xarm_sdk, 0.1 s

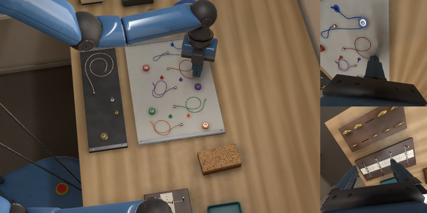R 482 -187 93, 0 0 -100, 0 100 0, 94. L 559 348 29, -2 -17 -98, 99 -13 0, 2. Base. Camera 538 -501 1372, -5 47 -88, 100 7 -2
right.set_servo_cartesian([481.7, -187.4, 92.7, -180.0, 0.0, 179.9])
right.set_gripper_position(850)
left.set_servo_cartesian([558.6, 347.8, 29.2, 180.0, 10.1, 82.7])
left.set_gripper_position(14)
base.move(0.0, 0.0, 0.0)

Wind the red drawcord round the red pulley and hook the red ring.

right.set_servo_cartesian([481.4, -187.6, 92.7, -180.0, 0.0, 179.9])
left.set_servo_cartesian([558.1, 347.7, 30.7, 179.9, 10.1, 82.4])
left.set_gripper_position(0)
